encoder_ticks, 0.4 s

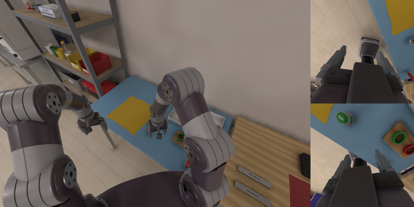R joints -12 21 23 114 -1 21 12, 378 -125 152, 1 0 -100, 1 -100 0, 75. L joints 4 25 14 101 0 39 -4, 453 212 207, 0 0 -100, 0 -100 0, 94. Torso joints 772. Base. Camera 17 -24 827, 66 -16 -74, -24 -97 0
1911,2286,2311,3348,2041,2293,2183,75,2091,2338,2210,3199,2048,2493,2005,94,772,0,0,2048

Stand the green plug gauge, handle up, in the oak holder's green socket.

1912,2287,2310,3345,2041,2295,2182,75,2090,2340,2210,3197,2048,2494,2006,94,772,33,59,1963
